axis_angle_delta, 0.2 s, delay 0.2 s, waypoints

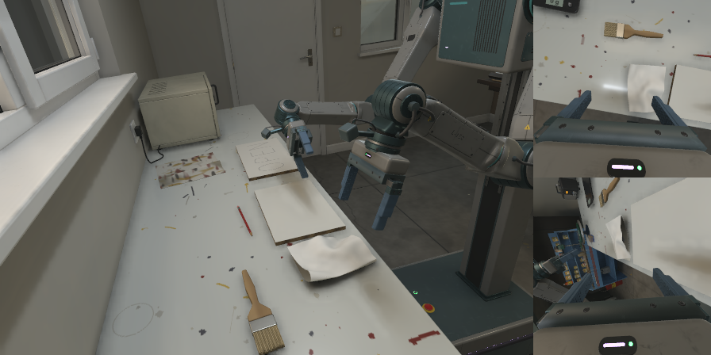R 682 45 149, 0 86 -50, 0 -50 -86, 110. L 686 389 199, 35 4 -94, 10 -100 -1, 110. Camera 949 892 565, -15 -88 -45, -97 22 -11

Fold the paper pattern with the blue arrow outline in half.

done
